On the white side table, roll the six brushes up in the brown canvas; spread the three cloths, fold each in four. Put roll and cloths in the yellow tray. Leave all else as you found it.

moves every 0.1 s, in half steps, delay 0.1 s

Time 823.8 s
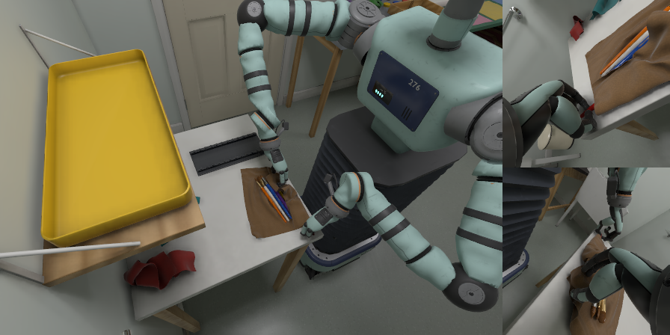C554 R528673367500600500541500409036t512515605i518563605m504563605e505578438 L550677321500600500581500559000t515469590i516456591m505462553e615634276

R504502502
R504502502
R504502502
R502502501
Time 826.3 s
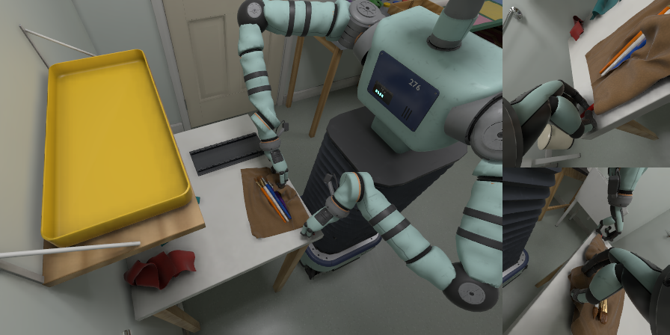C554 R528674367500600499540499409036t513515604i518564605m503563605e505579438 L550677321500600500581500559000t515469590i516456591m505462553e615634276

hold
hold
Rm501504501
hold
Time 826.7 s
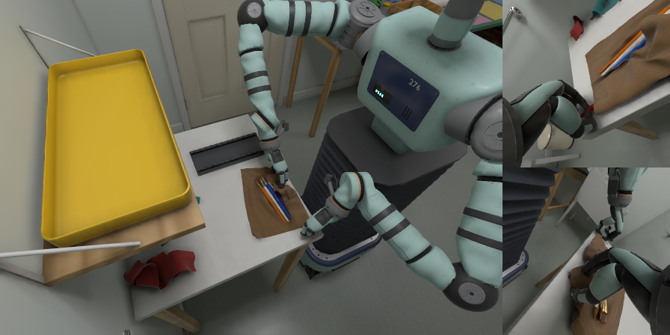C554 R528674367500600499540499409036t513515604i518563605m503563605e505579438 L550677321500600500581500559000t515469590i516456591m505462553e615634276

hold
hold
hold
hold
hold
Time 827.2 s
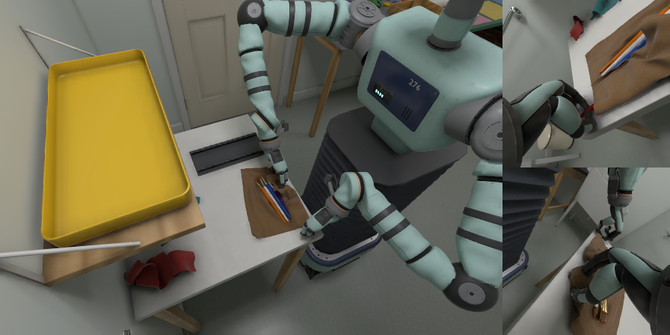C554 R528674367500600499540499409036t513515604i518563605m504563605e505579438 L550677321500600500581500559000t515469590i516456591m505462553e615634276

hold
hold
Rm499504502
hold
hold
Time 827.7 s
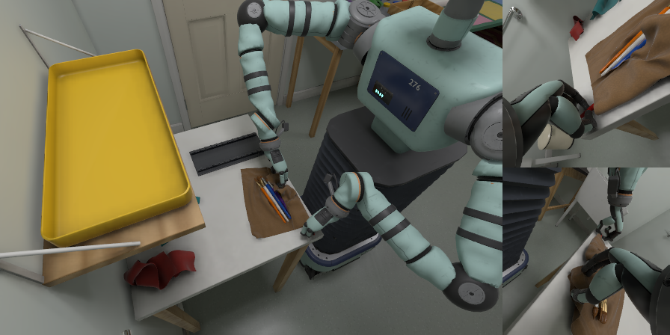C554 R528674367500600499540499409036t513515604i518563605m503563605e505579438 L550677321500600500581500559000t515469590i516456591m505462553e615634276

Rm500504501
hold
hold
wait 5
Ri500501500m500505501
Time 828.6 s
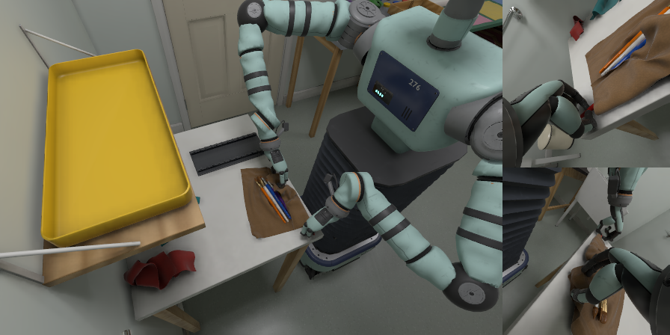C554 R528674367500600499540499409036t513515604i518563605m503564605e505579438 L550677321500600500581500559000t515469590i516456591m505462553e615634276

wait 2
Rm500504501
Rt500504501i500495500m500496501
Rm500496500
Rt500504500i500495500m500495500
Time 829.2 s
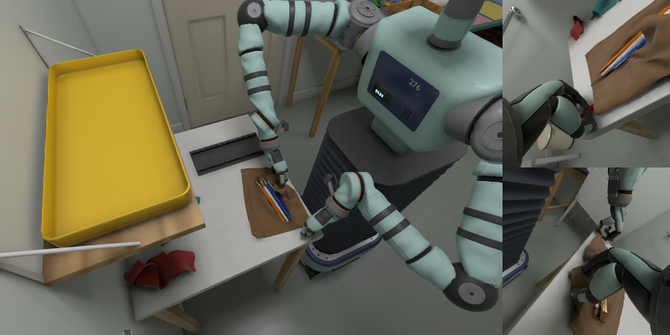C554 R528674367500600499540499409034t513516604i518562605m503563605e505579438 L550677321500600500581500559000t515469590i516456591m505462553e615634276

Rt500505500i500495500m500495500
Rt500505500i500495500m500496500
Ri500495500m500496500
Rt500505500i500494500m500496500
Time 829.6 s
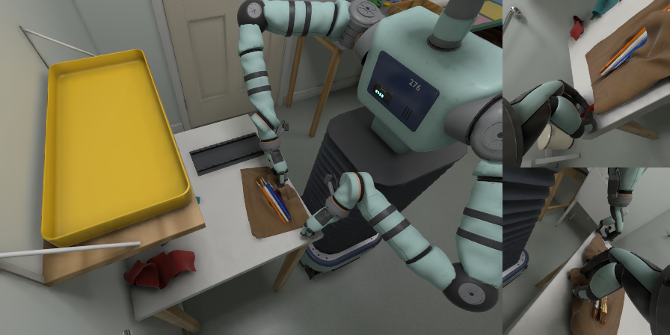C554 R528674367500600499540499409023t513522605i518557606m503558605e505579438 L550677321500600500581500559000t515469590i516456591m505462553e615634276

Rt500505500i500494500m500496501
Rt500505500i500494500m500496501
Rt500505500i500493499m500495500
Rt500505500i500492500m500494500
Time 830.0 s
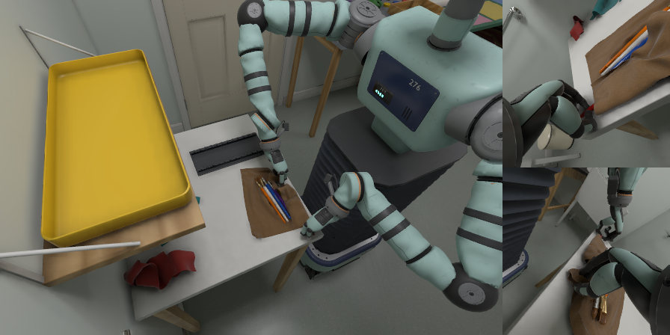C554 R528674367500600499540499409014t513527605i518553606m503554606e505579438 L550677321500600500581500559000t515469590i516456591m505462553e615634276

Rt500505500i500493500m500494500
Rt500505500i500493500m500499500
Rt500505500i500491498
Rt500506500i500495499
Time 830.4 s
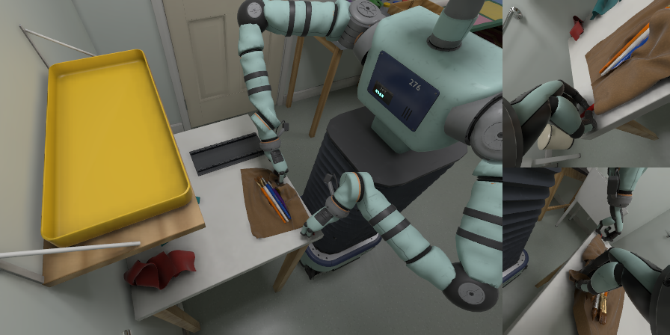C554 R528674367500600499540499409004t513532605i518547607m503549605e505579438 L550677321500600500581500559000t515469590i516456591m505462553e615634276

Rt500506500
Rt500508499
Rt501511496i499490497m500497499
R502502501t502524490i498480492m500491497
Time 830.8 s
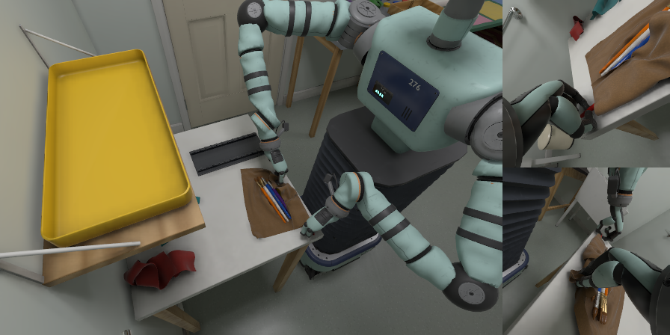C554 R528674367500600500540499409001t513535606i518546607m503551605e505578438 L550677321500600500581500559000t515469590i516456591m505462553e615634276

Rt504535481i496473486m501487495
Rt505537480i496472485m501488495
hold
hold
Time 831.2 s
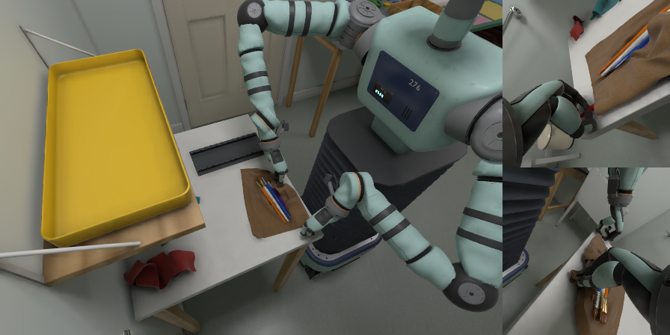C554 R528674367500600500540500409000t512536605i519544606m504546605e505579438 L550677321500600500581500559000t515469590i516456591m505462553e615634276

R503502504
hold
hold
hold
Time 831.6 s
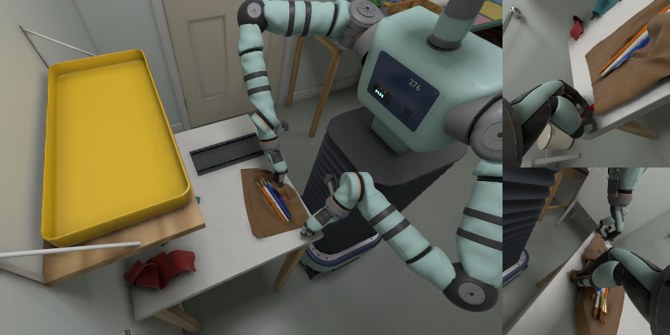C554 R528674367500600500541500409000t512536605i519544606m504547605e505579438 L550677321500600500581500559000t515469590i516456591m505462553e615634276

hold
hold
hold
hold
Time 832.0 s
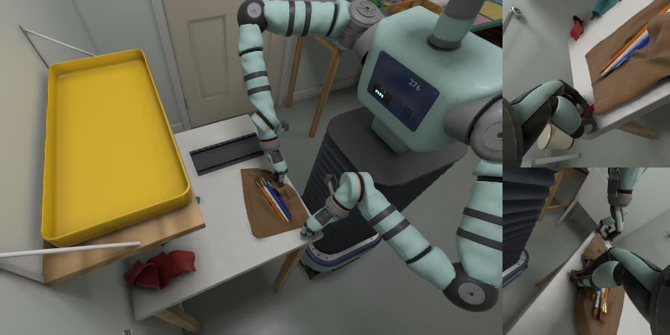C554 R528674367500600500541500409000t512536605i519544606m504547605e505579438 L550677321500600500581500559000t515469590i516456591m505462553e615634276

hold
hold
hold
hold
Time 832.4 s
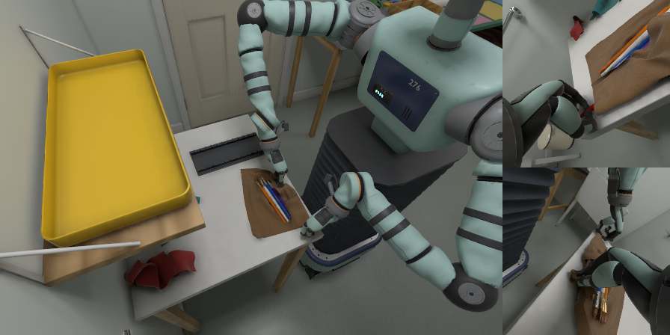C554 R528674367500600500540500409000t512536605i519544606m504547605e505579438 L550677321500600500581500559000t515469590i516456591m505462553e615634276

hold
hold
hold
hold
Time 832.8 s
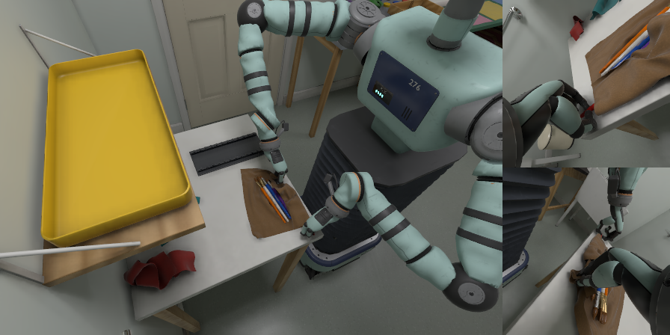C554 R528674367500600500540500409000t512536605i519544606m504547605e505579438 L550677321500600500581500559000t515469590i516456591m505462553e615634276

hold
hold
hold
hold
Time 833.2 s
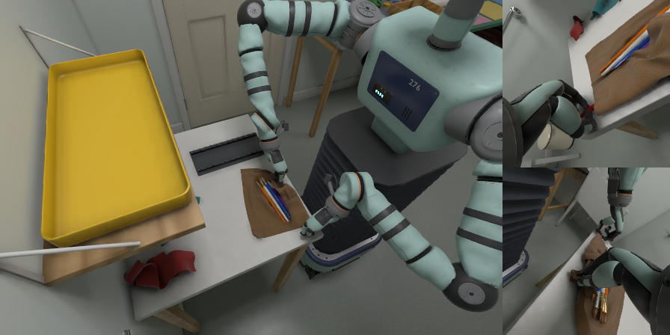C554 R528674367500600500540500409000t512536605i519544606m504547605e505579438 L550677321500600500581500559000t515469590i516456591m505462553e615634276

hold
hold
hold
hold
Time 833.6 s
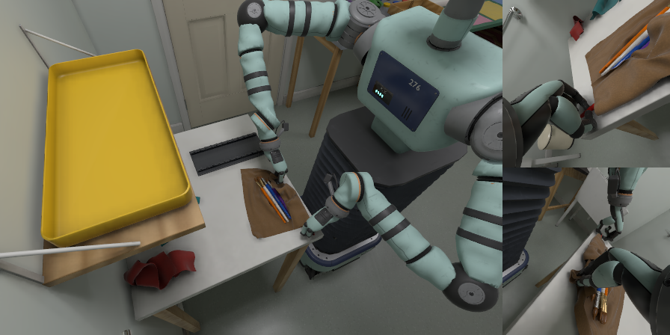C554 R528674367500600500540500409000t513536605i519544606m504547605e505579438 L550677321500600500581500559000t515469590i516456591m505462553e615634276

hold
hold
hold
hold
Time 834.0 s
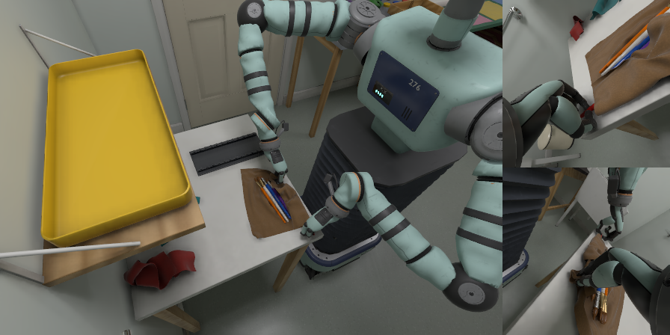C554 R528674367500600500540500409000t513536605i519545606m504547605e505579438 L550677321500600500581500559000t515469590i516456591m505462553e615634276

hold
hold
hold
hold
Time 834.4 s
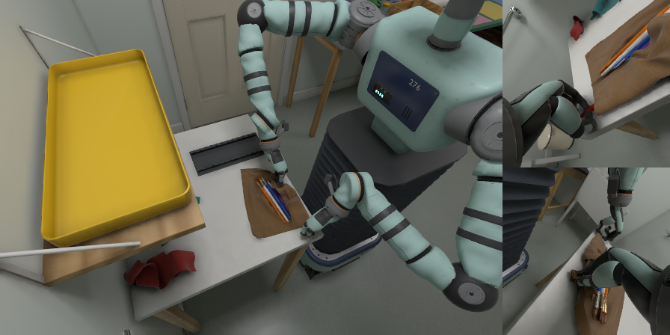C554 R528674367500600500540500409000t513536605i519545606m504547605e505579438 L550677321500600500581500559000t515469590i516456591m505462553e615634276

hold
hold
hold
hold
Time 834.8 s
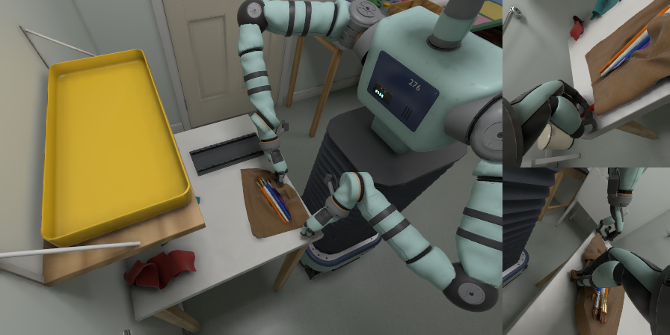C554 R528674367500600500540500409000t513536605i519545606m504547605e505579438 L550677321500600500581500559000t515469590i516456591m505462553e615634276

hold
hold
hold
hold
